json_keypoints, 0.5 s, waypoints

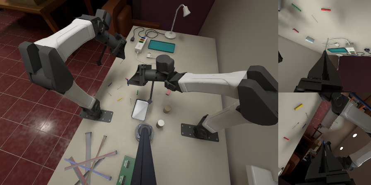R 212 115 922, 5 98 -22, -72 18 67, 5. L 373 188 935, 33 -60 -73, 83 55 -8, 2. Camera -95 11 1388, 48 8 -87, 17 -99 0
{"right": {"points": [206.2, -1.9, 947.9, 221.0, 112.9, 913.6, 203.0, 117.5, 930.5]}, "left": {"points": [334.2, 259.9, 1022.7, 382.3, 193.8, 934.2, 364.3, 181.8, 936.0]}}

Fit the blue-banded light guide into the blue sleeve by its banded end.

{"right": {"points": [206.0, -1.5, 947.8, 218.9, 113.7, 915.2, 204.5, 117.3, 928.7]}, "left": {"points": [254.9, 266.2, 1035.9, 317.8, 182.0, 977.1, 306.4, 168.9, 986.9]}}
